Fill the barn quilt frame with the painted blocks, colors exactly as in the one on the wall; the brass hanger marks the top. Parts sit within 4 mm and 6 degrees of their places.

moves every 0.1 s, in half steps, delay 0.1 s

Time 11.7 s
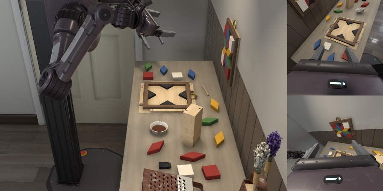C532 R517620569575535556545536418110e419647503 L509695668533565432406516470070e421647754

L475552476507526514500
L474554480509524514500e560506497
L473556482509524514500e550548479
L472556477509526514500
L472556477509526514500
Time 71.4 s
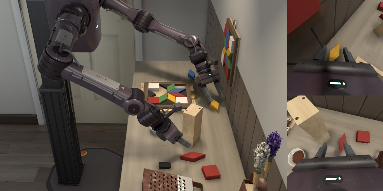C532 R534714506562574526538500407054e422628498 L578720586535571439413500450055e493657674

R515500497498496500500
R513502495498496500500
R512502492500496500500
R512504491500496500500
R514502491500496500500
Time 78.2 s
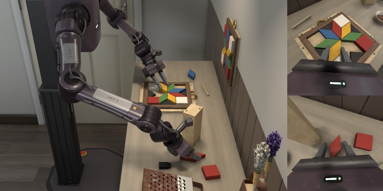C532 R542726502560574530545500411054e433649504 L519724621548571448427500432037e455674730

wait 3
L500500502
hold
hold
R498498502500500500460 L500502502500500500510
R498498502500500500460 L500502502500500500509
R498498502500500500460
hold
R497498503500500500460
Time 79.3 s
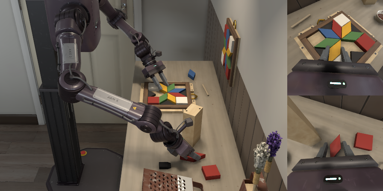C532 R542726502560574530545500411037e433649505 L519724621548571448427500432045e455674730

R497498503500500500490
R498486502500500500490 L500488502e498504498
R498464502500500500490 L499468504
R488442506 L512456517500504500509
R472426514500504500500 L536456541502508502500
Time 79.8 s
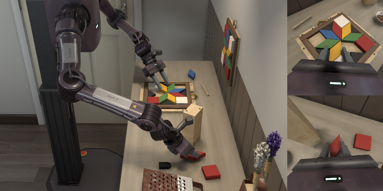C532 R541719502560574530545500411036e430645503 L521719622548571448426500433046e456673731

R460434522498506500500 L548468552503510503500
R455460527498504498500e466394478 L546484550505510503500
R454480532500504498500e499360485 L541494544503508503500
R448486537 L544498543503508503500
R432488546502506500500 L553500553505510503500
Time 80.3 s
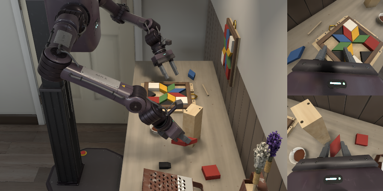C532 R529710509561574527541499409036e425611498 L534715635541574447420500440055e462666735

R418494553502508500500 L564498568505512503500
R418496563500510498500 L569500575505514503500
R423498575500512498500 L571500576505514503500
R440498585500512500500 L566506569505512503500
R454500592500510500500 L558512561505512503500
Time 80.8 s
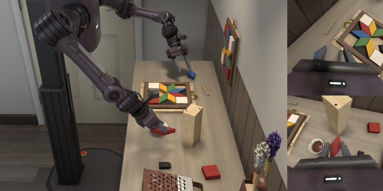C532 R509709528564574520531500405036e425593503 L553715654531578446413500450055e470659735

R471500600500512500500 L541520544505508503500
R484500603500512500500 L525524526504504501500
R496500606500512500500 L508518512
R502500605500512500500 L501504504
R507498604500512500500
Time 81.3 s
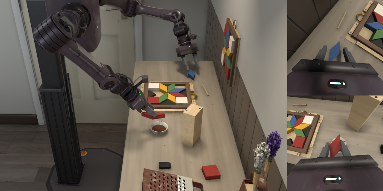C532 R506709557566574513519500402036e424609498 L560720661528580447411500454055e474658732

R510498601500512500500
R512498601500512500500
R512498601500512500500
R508498588500510500500
R506498573500508498500
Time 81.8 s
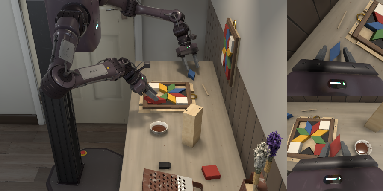C532 R509709584567574505508499400036e423654506 L560720661528580447411500454055e474658732

R504500564500506498500
R503500560500506500500
R503502558500506500500
R503504560500506500500
R503504560500506500500e598504547
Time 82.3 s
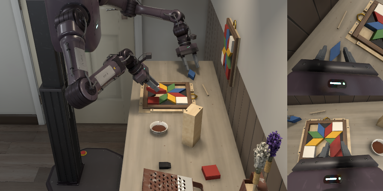C532 R511709599567574501503499400036e448661515 L560720661528580447411500454055e474658732

R501512568500508500500e592510562
R501522574500508500500e582518572
R500530555500506500500
R496534528
R496522507
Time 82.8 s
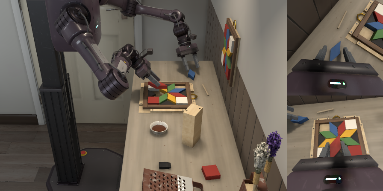C532 R512715616567574496496499400036e467663530 L560720662528580447411500454055e474658732

hold
hold
hold
hold
hold
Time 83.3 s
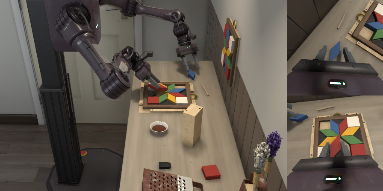C532 R512717616567574497496499400036e467663530 L560720661528580447411500454055e474658732

R497500497
L497498495
hold
hold
L498498500
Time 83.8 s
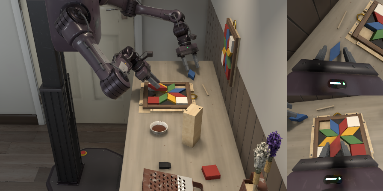C532 R512717616567574497496499400036e467663530 L560720661528580447411500454055e474658732

hold
R498500498 L498502500
R500504498 L496514499500502500500
R500510498 L495524497
R498514500 L496528499
R496518499 L498520500
